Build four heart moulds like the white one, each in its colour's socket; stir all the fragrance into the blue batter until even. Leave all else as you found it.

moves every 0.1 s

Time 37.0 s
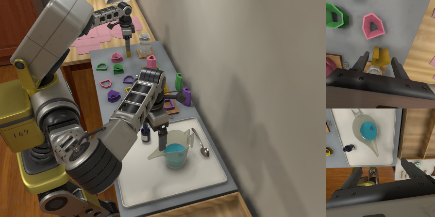C545 R496676397499600500546501411110e471619329 L452725600500600500479500598063e401668550

L500500500500500500460
hold
L500500500500500500460
L500500500500500500490
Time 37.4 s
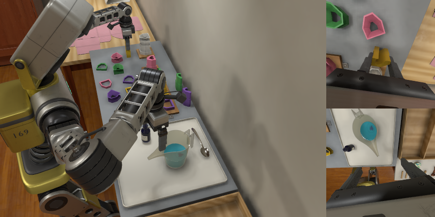C545 R496676397499600500546501411110e471619329 L452725600500600500479500598041e401668550

L500497500500500500490
L500490500500500500490
L500479500
L501466498500499500500
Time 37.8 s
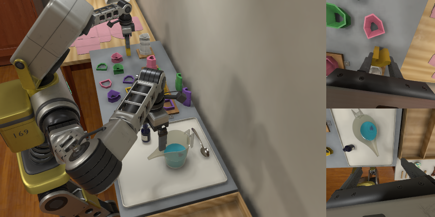C545 R496676397499600500546501411110e471619329 L452720600500600500479500598041e400667551

L503458494500496500500
L506454489500493500500
L510457482500489500500
L515462474500485500500e500486499
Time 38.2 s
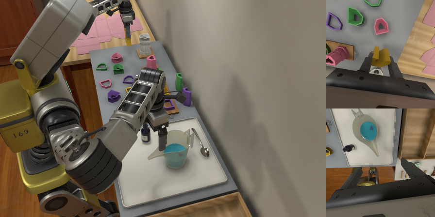C545 R496676397499600500546501411110e471619329 L455702596500600500469500595041e400660551

L519471466500480500500e500490499
L522481459499476500500e503495499
L525491456499473500500e506500498
L526496454499472500500e511501498
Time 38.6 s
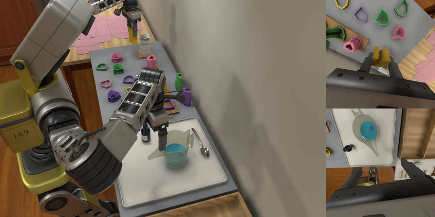C545 R496676397499600500546501411110e471619329 L465692579500600500438500579041e401657550

L526499453499472500500e514502497
L526500453500471500500e516502495
L526500454500471500500e519502493
Re499501500 L526498454499472500500e522501492
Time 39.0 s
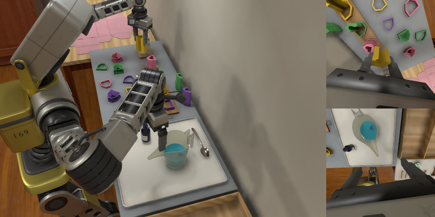C545 R496676397499600500546501411110e470620329 L475692561500600500414500551041e408658548

L526497454499472500500e524495490
L526499454500472500500e523491489
L525502455500472500500e523494488
L525502457500473499500
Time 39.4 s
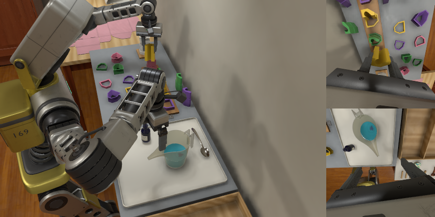C545 R496676397499600500546501411110e471619329 L488691539500600500400500506041e419655544

L522507460500475500500
L520511463500478500500
L516519472500484500500
L509527484500491499500
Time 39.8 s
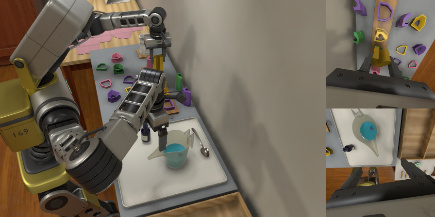C545 R496676397499600500546501411110e471619329 L497697523500600500403500475041e428658538

L503532492
L501534496499499500500
L501530497
L501522498500500500500
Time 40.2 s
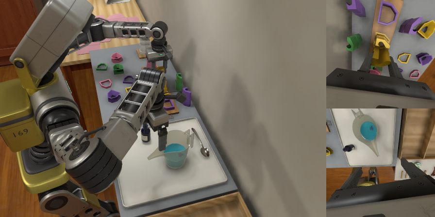C545 R496676397499600500546501411110e471619329 L498711521500600499404500471041e429665537

L500513499
hold
L500501500
hold
hold
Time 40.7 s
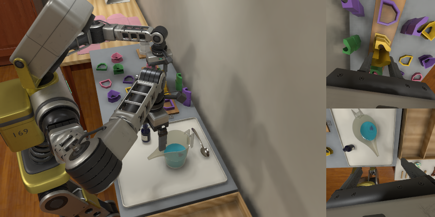C545 R496676397499600500546501411110e471619329 L498714520500600500404500472041e429667537

L501502497
L502505494
L502508494e501500499
L502510495
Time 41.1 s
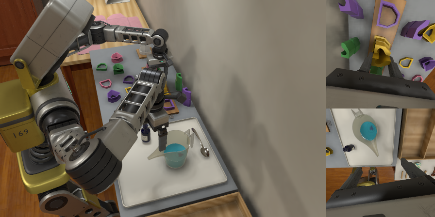C545 R496676397499600500546501411110e471619329 L499717518500600500404500472041e429667537

L501511497
L500511499
L500511500
L500509500
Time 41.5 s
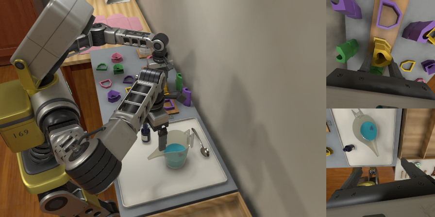C545 R496676397499600500546501411110e471619329 L499721518500600500404500472041e430669536

L500505500
hold
hold
L500502500500500500516
hold
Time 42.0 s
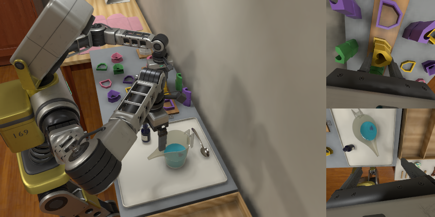C545 R496676397499600500546501411110e471619329 L499722518501600500404500472049e429670536

hold
hold
L500498500
L500493500
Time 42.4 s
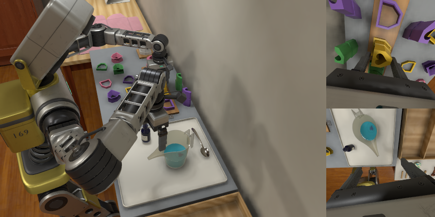C545 R496676397499600500546501411110e471619329 L499722518500600500404500472057e429670536

L500486500
L499474499501501500500
L498466497500505500500
L495470489500519500500
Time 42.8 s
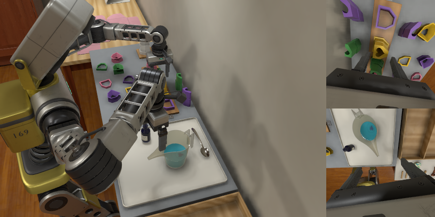C545 R496676397499600500546501411110e471619329 L499712517501600500403501475057e430665537

L491480481500533500503
L489489477500540501500e501492500
L489495476500542501500
L489498475500542500500
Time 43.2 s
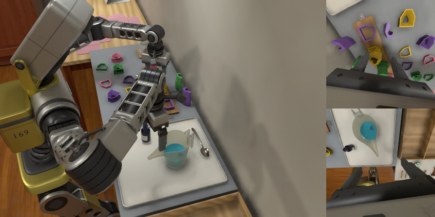C545 R496676397499600500546501411110e471620329 L494706506500600500407500537060e430662537

L488500476500541500500
L488502477500540501500
L489504477500539501503
L490508479500537500500e502502498
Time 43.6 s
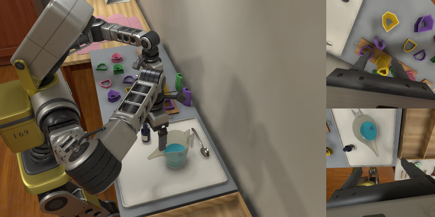C545 R496676397499600500546501411110e471619329 L489707496500600500445500583063e430664536

L491512482500533500500e501502499
L495514489500520500500
L498514495500507501500
L500508499
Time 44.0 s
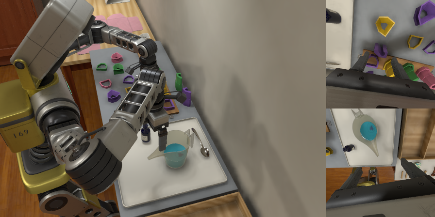C545 R496676397499600500546501411110e471619329 L487712492500600501467499595063e431665536

L500503500500500500500
hold
hold
L500506500
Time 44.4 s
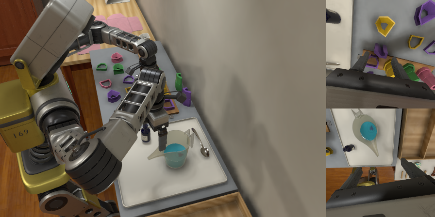C545 R496676397499600500546501411110e471619329 L487713492500600501468499595063e431666536

L500513500499499500500
L500520500
L500524500
L500522500
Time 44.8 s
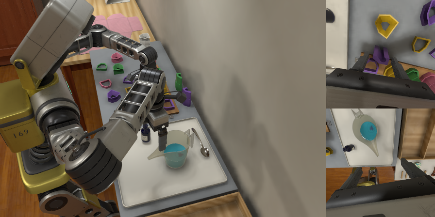C545 R496676397499600500546501411110e471619329 L487721492500600500467500594063e430670536

L500515500500500499460
L500507500500500499460
L500502500500500500460
L500500500500500500490
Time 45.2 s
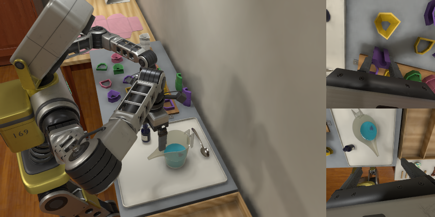C545 R496676397499600500546501411110e471619329 L487725492500600500467500594041e430672536

L500499500500500500490
L500494500500500500490
L501488500500502500500
L505481499500512500500
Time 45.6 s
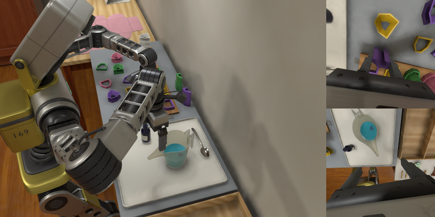C545 R496676397499600500546501411110e471619329 L487723492501600500468500595041e430671536

L510476499500523500500
L514479499500531500500
L516485499500536500500
L517489498500539500500e510489491
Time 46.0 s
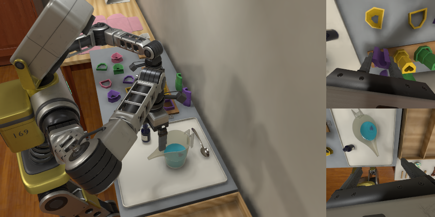C545 R496676397499600500546501411110e471619329 L494713491500600499518501598041e434666533

L517491498500541500500
L517492499501540500500
L517494499501539500500
L516495499500538500500
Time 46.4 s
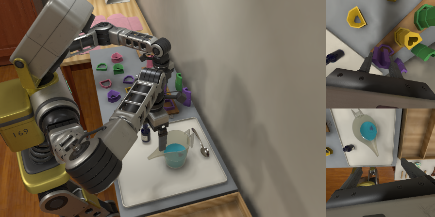C545 R496676397499600500546501411110e471619329 L501710491500600500570500571041e439663528

L515497499500537499500
L514502499500534499500
L513507499500529500500
L508511499500518500500
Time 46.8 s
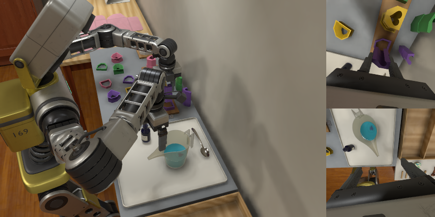C545 R496676397499600500546501411110e471619329 L507711491500600500594500535041e443663523

L503511500500507500500
L500508500
hold
hold
hold
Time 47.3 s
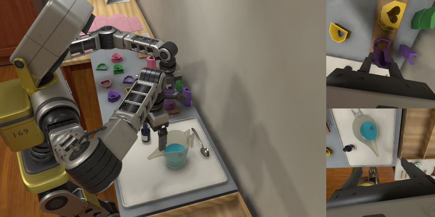C545 R496676397499600500546501411110e471619329 L507715491500600500596500529041e443665523

L499505499
L499510499500501500500
L499513499
L500513499
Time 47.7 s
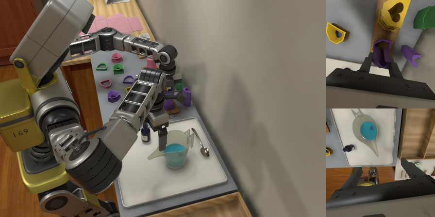C545 R496676397499600500546501411110e471619329 L507719490500600500596500528041e443667523

L500512500e499503501
L500511500e499501501
L500506500
hold
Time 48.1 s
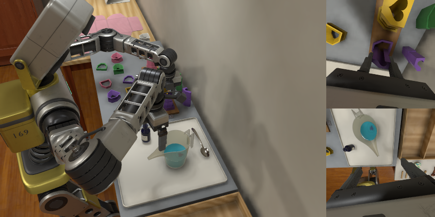C545 R496676397499600500546501411110e471619329 L507722490500600500596500528041e443668523

hold
L500502500500500500516
hold
hold
hold
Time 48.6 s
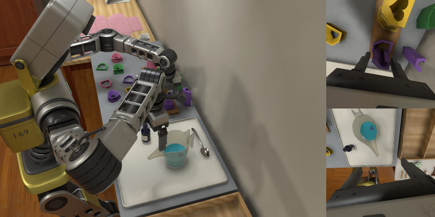C545 R496676397499600500546501411110e471619329 L507723490500600500596500528057e443668523

L500499500
L500493500
L500485500
L499473500
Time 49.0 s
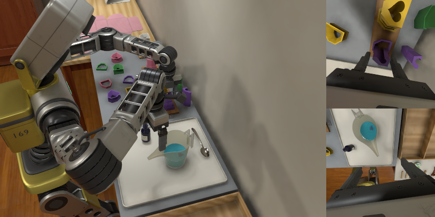C545 R496676397499600500546501411110e471619329 L507718490500600500596500528057e443666523

L496464502500503500503
L483468512500517500500
L468480522500531500504
L459491528500539500500
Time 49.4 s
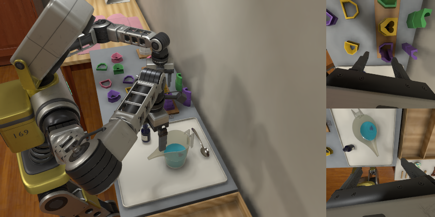C545 R496676397499600500546501411110e471619329 L500707495501600500600499504064e437661530

L457497529500541501504e462499534
L456502529500542501500e460499531
L456504529500543501504
L457505528500542501500
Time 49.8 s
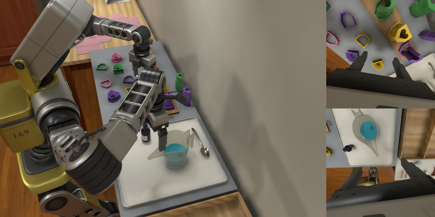C545 R496676397499600500546501411110e471619329 L478707509500600500578500438072e419662544

L459507527500539500500
L463511525500536500500
L469514521500531501500
L481515513500520501500
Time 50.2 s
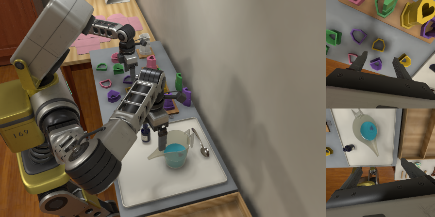C545 R496676397499600500546501411110e471619329 L463712519500600500539500408072e400664551

L492514506500508500503
L498509501500502500500
L500503500
hold
hold
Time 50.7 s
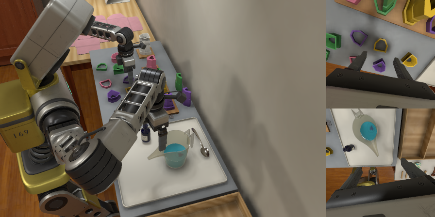C545 R496676397499600500546501411110e471619329 L462715519500600500536500407075e398666551

hold
hold
L500506500
L500515500
L500527500
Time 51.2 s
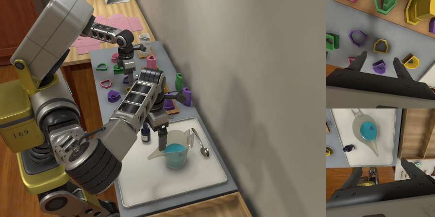C545 R496676397499600500546501411110e471619329 L462718519500600500536500407075e397667551

L500536500
L500538500e501511498
L500534500
L500525500500500500500
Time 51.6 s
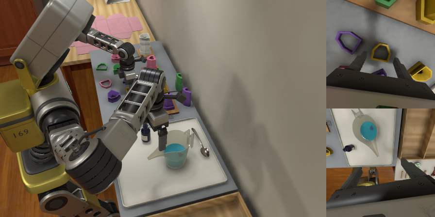C545 R496676397499600500546501411110e471619329 L462734519500600500536500407075e397672551

L500516500500500500460
L501507500500500500460
L500502500500500500460
L500500500500500500460
L499499500500500500490
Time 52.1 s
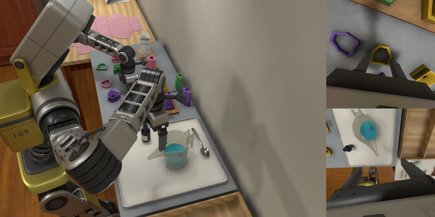C545 R496676397499600500546501411110e471619329 L462738519500600500536500407053e398674550

L500493500500500500490
L500484500500499500490
L501470500
L502459500500497500500
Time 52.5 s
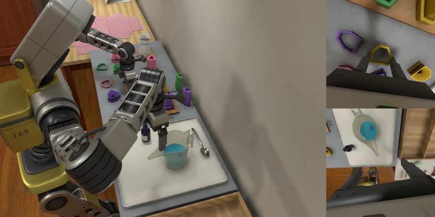C545 R496676397499600500546501411110e471619329 L462731519500600500537500407053e397671551

L504452499500493500500
L506450499500487500500
L511453498500476501500e515479498
L515459498500466501500
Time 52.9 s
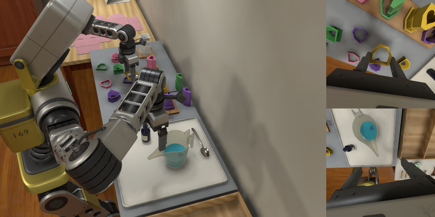C545 R496676397499600500546501411110e471619329 L465710519500600500556500417053e401663551

L518473498501460500500
L520486498500456500500
L521495498500454500500
L521499498500454500500
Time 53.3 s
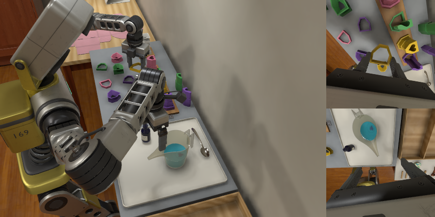C545 R496676397499600500546501411110e471620329 L474702518500600500594500467053e410660548

L521500498501455500500
L521500498501455500500e517496492
L520500498501454499500e516495492
L520499498500454499500e515497492
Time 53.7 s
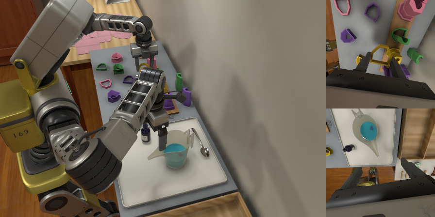C545 R496676397499600500546501411110e471619329 L482702517499600500596501526053e418659545

L521499498500454499500e515497491
L521499498500454500500
L521499497500454500500
L520500497500455500500
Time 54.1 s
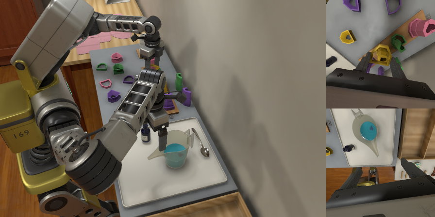C545 R496676397499600500546501411110e470620329 L492701516500600500550500587053e425658540

L519502498501456500500
L519505498501458499500
L517511498500462499500
L515517499500467499500e510506492
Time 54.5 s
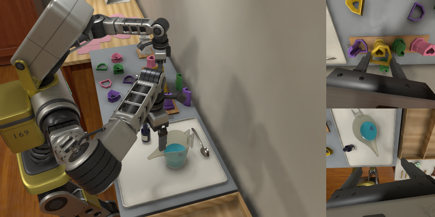C545 R496676397499600500546501411110e470620329 L500704516500600500490500599053e432659535

L509519499500480500500e507506495
L503517499500493500500e501505499
L500510500
L500503501
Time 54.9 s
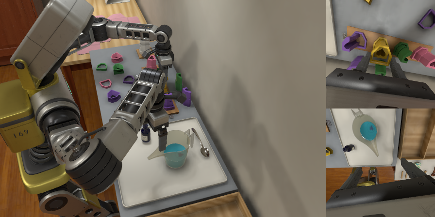C545 R496676397499600500546501411110e471619329 L502710515500600500472500596053e433661534

L500500501500500500500
hold
L500500500
L500505500
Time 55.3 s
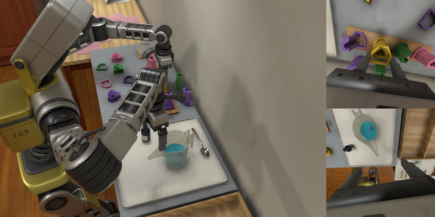C545 R496676397499600500546501411110e471619329 L502711516500600500471500596053e433661534

L500509500500499499500
L499512500
L499513500500500500500
L500518500
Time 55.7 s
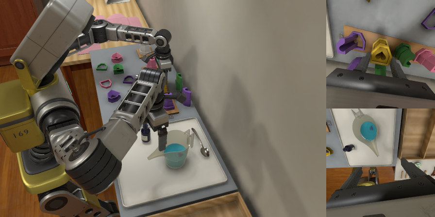C545 R496676397499600500546501411110e471619329 L502716516501600500471500596053e432664534

L501523500
L500521500
L500513500
L500506500
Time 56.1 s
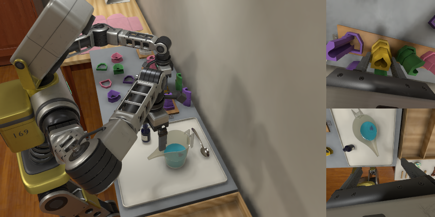C545 R496676397499600500546501411110e471619329 L502723516500600500471500596053e432668534

hold
hold
L500502500500500500516
hold
hold
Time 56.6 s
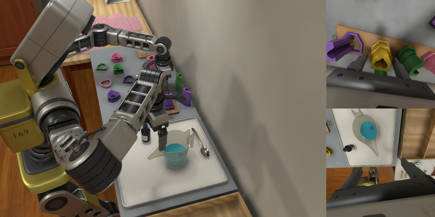C545 R496676397499600500546501411110e471619329 L502724516500600500471500596069e432668534

hold
L500498500
L500493500
L500485500
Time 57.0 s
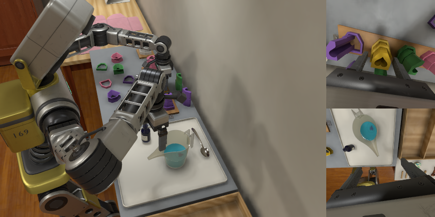C545 R496676397499600500546501411110e471619329 L502722516501600500471500596069e432668534

L501471500
L504462498500499500497
L517466489501496497500
L532476480502492495497e523484476
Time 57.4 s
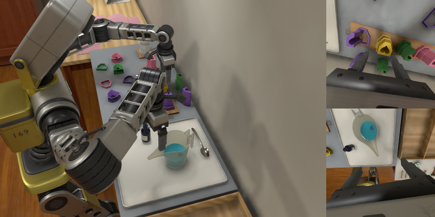C545 R496676397499600500546501411110e471619329 L507708513504600501467500594065e435662532

L542487474503489493500e529488467
L545496473504488492500e530494461
L542506475503489493500e526500460
L536511480503491494500
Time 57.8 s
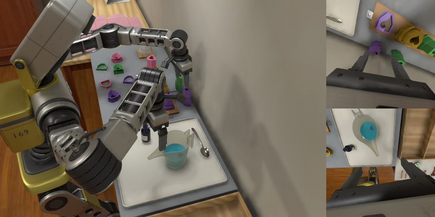C545 R496676397499600500546501411110e471619329 L524707503512599506453500588065e448659516

L522516488502495496500
L509517495501498498497
L502510500500500499497
L500503500
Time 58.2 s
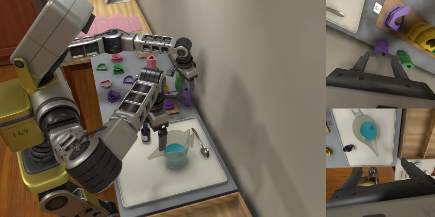C545 R496676397499600500546501411110e471619329 L530712500515599509449500586062e451661509

hold
hold
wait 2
L500507501
L499514501
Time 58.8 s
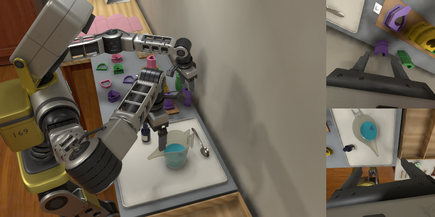C545 R496676397499600500546501411110e471619329 L530713500515599509449500586062e451662510

L499522500501499500500
L500526500
L500523499
L500515500500500500460
